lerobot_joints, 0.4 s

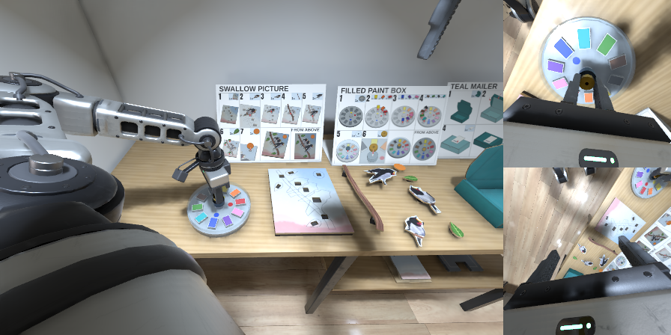R joints 147 -4 -121 60 -26 98 -129, 402 29 475, 0 0 -100, 0 100 0, 110. L joints 59 92 -81 121 -101 71 -166, 302 395 74, 0 0 -100, 30 95 0, 25. Torso joints 430. Base. Head 44 41. Camera 101 58 512, 54 52 -66, 70 -72 0
{"right_j1.pos": 147.1, "right_j2.pos": -3.6, "right_j3.pos": -120.9, "right_j4.pos": 60.3, "right_j5.pos": -26.2, "right_j6.pos": 97.7, "right_j7.pos": -128.5, "right_grip.pos": 100, "left_j1.pos": 59.3, "left_j2.pos": 91.5, "left_j3.pos": -81.3, "left_j4.pos": 121.1, "left_j5.pos": -100.9, "left_j6.pos": 70.8, "left_j7.pos": -166.0, "left_grip.pos": 23, "t1.pos": 430.4, "forward.pos": 0.0, "left.pos": 0.0, "turn_left.pos": 0.0, "pan.pos": 44.0, "tilt.pos": 41.0}

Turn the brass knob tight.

{"right_j1.pos": 147.1, "right_j2.pos": -3.6, "right_j3.pos": -120.9, "right_j4.pos": 60.3, "right_j5.pos": -26.2, "right_j6.pos": 97.7, "right_j7.pos": -128.5, "right_grip.pos": 100, "left_j1.pos": 59.2, "left_j2.pos": 91.5, "left_j3.pos": -81.5, "left_j4.pos": 121.1, "left_j5.pos": -101.0, "left_j6.pos": 70.7, "left_j7.pos": -164.9, "left_grip.pos": 32, "t1.pos": 430.4, "forward.pos": 0.0, "left.pos": -0.1, "turn_left.pos": 0.0, "pan.pos": 43.9, "tilt.pos": 41.0}
